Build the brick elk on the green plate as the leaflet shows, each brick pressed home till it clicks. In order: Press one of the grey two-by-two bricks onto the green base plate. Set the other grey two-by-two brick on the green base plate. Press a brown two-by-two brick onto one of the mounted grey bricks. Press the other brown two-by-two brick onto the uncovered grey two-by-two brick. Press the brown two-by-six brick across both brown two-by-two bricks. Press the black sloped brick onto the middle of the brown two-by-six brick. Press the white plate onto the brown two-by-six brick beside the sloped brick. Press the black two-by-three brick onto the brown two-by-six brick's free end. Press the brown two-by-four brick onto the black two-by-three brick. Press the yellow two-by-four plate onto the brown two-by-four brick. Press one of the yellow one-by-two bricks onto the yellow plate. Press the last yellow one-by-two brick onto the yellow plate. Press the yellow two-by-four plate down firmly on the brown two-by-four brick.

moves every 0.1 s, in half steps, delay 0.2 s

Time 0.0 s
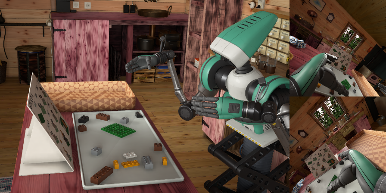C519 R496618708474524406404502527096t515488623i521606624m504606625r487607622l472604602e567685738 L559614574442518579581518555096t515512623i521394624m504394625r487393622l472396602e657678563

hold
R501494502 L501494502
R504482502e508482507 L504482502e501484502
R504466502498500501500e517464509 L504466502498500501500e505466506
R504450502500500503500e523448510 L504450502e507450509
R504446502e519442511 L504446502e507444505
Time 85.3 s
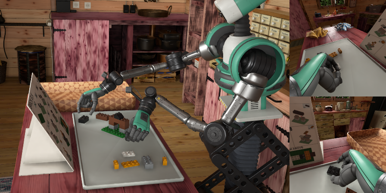C519 R433667674480580443406500533029t515516625i515577626m507543574r490540566l479539559e543615726 L486668602449586497493500600000t518462607i519449608m506457574r490460566l478461559e576649582

L491476563501536502500t500498498i500503498m500500499l501500499
L491480563502538499500i501503498m500500497r500500498l501500498
L491478563502538499500r500500497l501500497
L492480565500538500500t501498499m500500497
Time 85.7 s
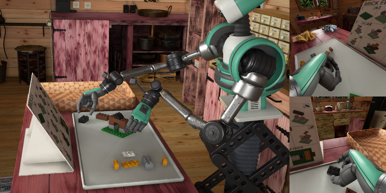C519 R433667674480580443406500533029t515516625i515577626m507543574r490540566l479539559e543615726 L485663616449586510520500598000t517460607i519448608m506457573r490460566l479461559e574648582

L492482565501536502500m500500497r500499497l500499498
L492486565501536502500e486492501
L491488560502534499500
L492494552502530499500
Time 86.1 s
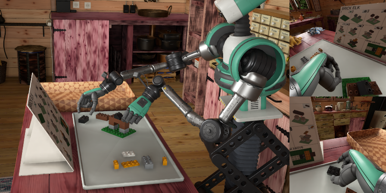C519 R433667674480580443406500533029t515516625i515577626m507543574r490540566l479539559e543615726 L483659630454586524545499590000t518460606i520449608m506456569r490459562l479460556e571646583

L495500542500524500500
L497508528501516502500
L498510514501508502500
L501508504500504500500t500498499
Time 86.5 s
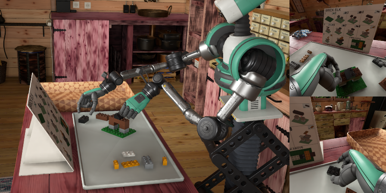C519 R433667674480580443406500533029t515516625i515577626m507543574r490540566l479539559e543615726 L482658640460586532561499579000t518460606i520449608m506457569r490459561l478460555e569645584

Lr500500499
hold
L500498500
hold
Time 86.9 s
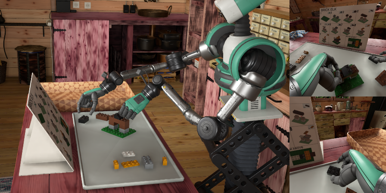C519 R433667674480580443406500533029t515516625i515577626m507543574r490540566l479539559e543615726 L482660642461586533564499577000t518460606i520449608m506457569r490459561l478460555e570646583

hold
L502494493500498500500t500502500i500497500m500500501r500500501
L503486485500496500500t498512501i498485501m500500502r500500502l500500502
L505486468500488500500t498519501i498478501m500500505r500501505
L510492454500478500500t498518501i497479500m500500505
L514500440500470500500t500511500i498488499r500500502l500500502e510508487
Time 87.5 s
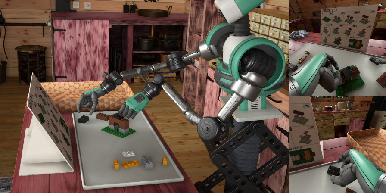C519 R433667674480580443406500533029t515516625i515577626m507543574r490540566l479539559e543615726 L482658638460586532561499580010t516471607i518435609m506457571r490459563l478460557e570646583

L515506432500464500500t501505499i499496499r500500501e512508486
L514510428500462500500
L514512428500460500500l501501501
L516516426499460498500
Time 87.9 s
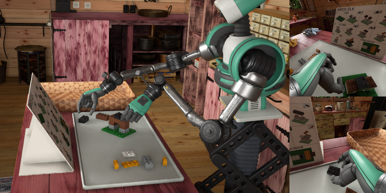C519 R433667674480580443406500533029t515516625i515577626m507543574r490540566l479539559e543615726 L485659625453586522540499592027t517482607i516424608m506457574r490460566l478460559e573648580

L514518428499460498500
L516522429497462500500
L514524430497462500500e510504490
L514524430500460500500e507502492
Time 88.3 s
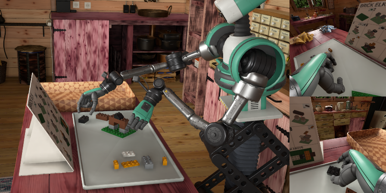C519 R433667674480580443406500533029t515516625i515577626m507543574r490540566l479539559e543615726 L488662609449586508513499599027t517482606i516424608m506457574r490460566l479461559e577649579

L512526435500462500500e508502497
L511528443499466498500e507502499
L510528454499470498500
L507524469500478500500
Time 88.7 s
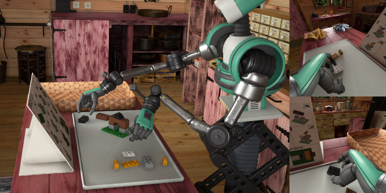C519 R433667674480580443406500533029t515516625i515577626m507543574r490540566l479539559e543615726 L490668595449586494486499599027t517482606i516424608m506457574r490460566l479461559e579650578

L505522481500486500500
L503514490
hold
L500500500
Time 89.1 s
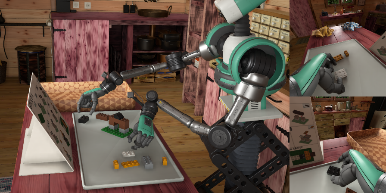C519 R433667674480580443406500533029t515516625i515577626m507543574r490540566l479539559e543615726 L491672590450586488475499597027t517482606i516424608m506457574r490460566l479461559e579650578

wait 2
L494504502498500501500
L486512501
L482520499
L482526496
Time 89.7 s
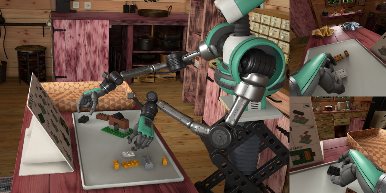C519 R433667674480580443406500533029t515516625i515577626m507543574r490540566l479539559e543615726 L490673590450586487475500597027t517482606i516424608m506457574r490460566l479461559e579650579

L486524495
L490520497t500499500i500502500
L494512499t500495500i500505500
hold
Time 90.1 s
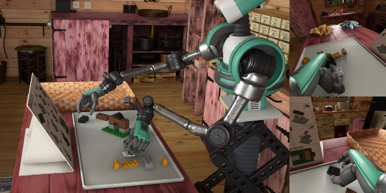C519 R433667674480580443406500533029t515516625i515577626m507543574r490540566l479539559e543615726 L487678589450586487475500597027t517482606i516424608m506457574r490460566l479461559e577649580

Li500505500
L503500500t500498500i500505500
Li500505500
L500500500t500504500i501505500
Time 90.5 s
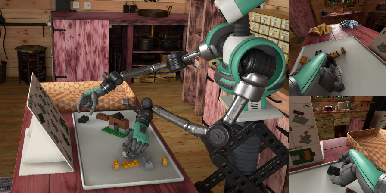C519 R433667674480580443406500533029t515516625i515577626m507543574r490540566l479539559e543615726 L486679589450586487475500597019t517477606i517430608m506457574r490460566l479461559e578649580

Li501505500
Li501505500
Li501505500
Li500505500
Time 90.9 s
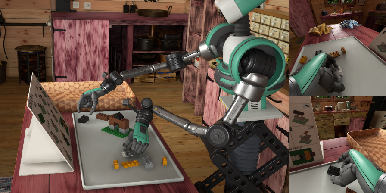C519 R433667674480580443406500533029t515516625i515577626m507543574r490540566l479539559e543615726 L486679589450586487475500597019t517480606i518436608m506457574r490460566l479461559e578649580

Li500505500
Li500505500
Li501505500
Li501505500
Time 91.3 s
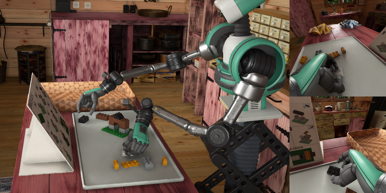C519 R433667674480580443406500533029t515516625i515577626m507543574r490540566l479539559e543615726 L486679589450586487475500597016t517481606i518442608m506457574r490460566l479461559e577649580

Lt500499500i500501499
Lt500494499i500504497m500500499r500500499l500500499
Lt500495500i500503500m500499500r500499500l500501500
Lt500495500m500499500l500500501
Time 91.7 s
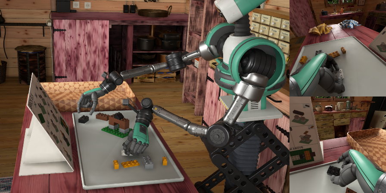C519 R433667674480580443406500533029t515516625i515577626m507543574r490540566l479539559e543615726 L486679589450586487475500597014t517480606i519446608m506457574r490460566l479461559e577649580

L500494500t501495500i500501501m500500501r500500501l500500501
L501486502499502498500t501495500
L500476510499504498500t501495500
L499470521500510500500t500495500
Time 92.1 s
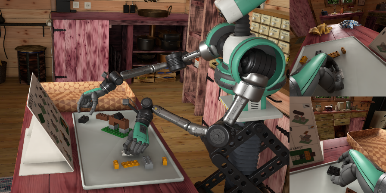C519 R433667674480580443406500533029t515516625i515577626m507543574r490540566l479539559e543615726 L486679589450586487475500597005t517473606i519449608m506456574r490460566l478461560e577649580

L496466534501518502500t500495500
L497478525500514500500t500495500
L499492511t500495500
Lt500495500
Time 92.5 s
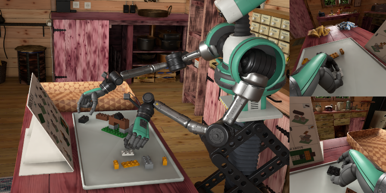C519 R433667674480580443406500533029t515516625i515577626m507543574r490540566l479539559e543615726 L486673594449586492484500599000t517467607i519449608m506457575r490460567l478461560e577649580

Lt500495500
Lt500502500i499492500
L501500494t500508500i498487500
L499502493t500514500i498483500
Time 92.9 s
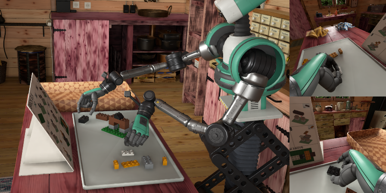C519 R433667674480580443406500533029t515516625i515577626m507543574r490540566l479539559e543615726 L486673595449586492485500599000t517462607i519448608m506457575r490460567l478461560e577649580

L501504492500502500500t499516501i498483500
L501504492t499512501i499488500
L501504492t499508500
L499502493t499503499
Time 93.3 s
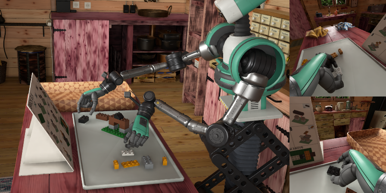C519 R433667674480580443406500533029t515516625i515577626m507543574r490540566l479539559e543615726 L486673594449586492485500599020t517477607i517428608m506457575r490460567l478461560e577649579

L501502492501502502500
L499504493
L501508494
L502512499
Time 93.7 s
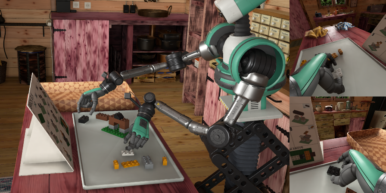C519 R433667674480580443406500533029t515516625i515577626m507543574r490540566l479539559e543615726 L486674592449586493486500599026t516482607i517424608m506457575r490460567l478461560e578650578

L500512500
L500512500
L500512500
L501514502
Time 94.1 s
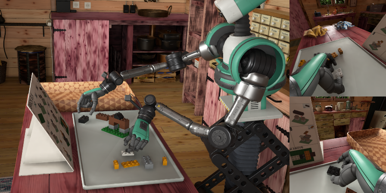C519 R433667674480580443406500533029t515516625i515577626m507543574r490540566l479539559e543615726 L486676592449586493486500599026t516482607i517424608m506457575r490460567l478461560e579650578

L501514502
L500512500
L500512500
L500510500
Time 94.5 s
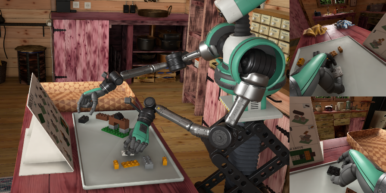C519 R433667674480580443406500533029t515516625i515577626m507543574r490540566l479539559e543615726 L486679592449586493486500599026t516482607i517424608m506457575r490460567l478461560e580650578

hold
hold
L500498500503500488500
L500494500504500476500
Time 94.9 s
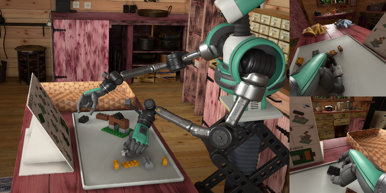C519 R433667674480580443406500533029t515516625i515577626m507543574r490540566l479539559e543615726 L486680592449585493486500599026t516482607i517424608m506457574r490460567l478461560e580650578

L500494500503500472500
L500496500503500478500
L500498500502500486500
hold
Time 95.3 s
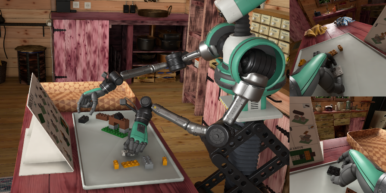C519 R433667674480580443406500533029t515516625i515577626m507543574r490540566l479539559e543615726 L486680592462592495486500599026t516482607i517424608m506457575r490460567l478461560e575648581

hold
Lt501497500i500503500
Lt501495500i500505500
Li500505500
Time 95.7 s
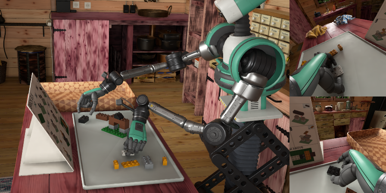C519 R433667674480580443406500533029t515516625i515577626m507543574r490540566l479539559e543615726 L486680592466594495486500599026t516482607i517425608m506457575r490460567l478461560e574648581

Li500505500
Li501505500
Li501505500
Lt501497500i501505500
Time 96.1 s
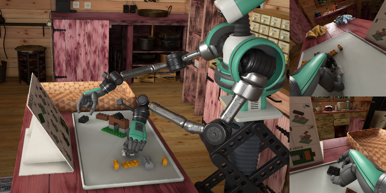C519 R433667674480580443406500533029t515516625i515577626m507543574r490540566l479539559e543615726 L486680592466594495486500599018t517477607i517431608m506457575r490460567l478461560e574648581

Lt500496500i500505500
Lt500499499i500501499
Lt500497498i501504497m500500498r500500498l501500499
Lt500494497i501506496m500500497r500500497l501500497
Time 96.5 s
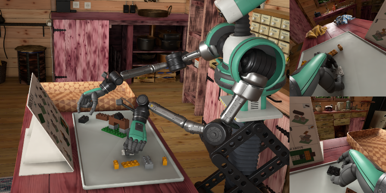C519 R433667674480580443406500533029t515516625i515577626m507543574r490540566l479539559e543615726 L486680592466594495486500599016t517476607i517434609m506457575r490460567l478461560e574648581

Li501507497m500500497r500500497
Lm500500497r500500497l501500497
Lm500500497r500500497l501500497
Lm500500497r500500497
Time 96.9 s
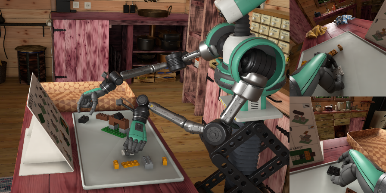C519 R433667674480580443406500533029t515516625i515577626m507543574r490540566l479539559e543615726 L486680592466594495486500599015t518475607i517433608m506457571r490460564l479461557e574648581

hold
Lm500500497r500500497l500500498
hold
Lm500500497r500499497l500499498
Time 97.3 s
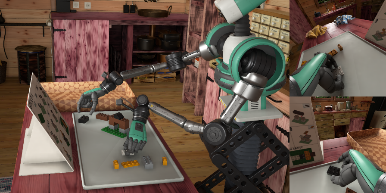C519 R433667674480580443406500533029t515516625i515577626m507543574r490540566l479539559e543615726 L486680592466594495486500599015t518475607i517433608m506456568r490460560l479461554e574648581

hold
Lt499495498m500499497l500499499
L500496500
L502492499r499499499l500499499
L500486500
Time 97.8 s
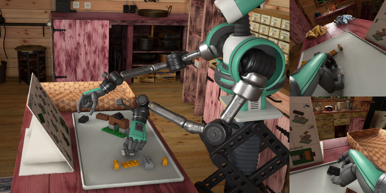C519 R433667674480580443406500533029t515516625i515577626m507543574r490540566l479539559e543615726 L486680592466594495486500599015t517475607i517433608m506456564r491459557l479460552e574648581

L500486500
L500488500r500498499
hold
hold
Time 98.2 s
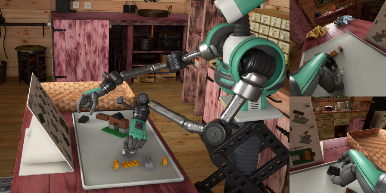C519 R433667674480580443406500533029t515516625i515577626m507543574r490540566l479539559e543615726 L486678592466594495486500599016t517475607i517433608m506455563r490459556l478459551e574648581

hold
L500494500
L500488503
L499476511500504500500e490496497
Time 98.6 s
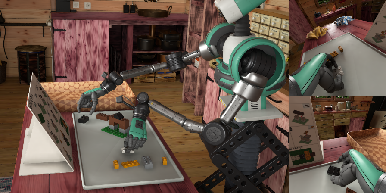C519 R433667674480580443406500533029t515516625i515577626m507543574r490540566l479539559e543615726 L487677592466594495486500599016t517475607i517433608m506455563r490457556l478459551e574648581

L499468521500508500500e489494499
L497464538500518500500e490494503
L495464552502528499500e491496507
L493464566502534499500e487494503
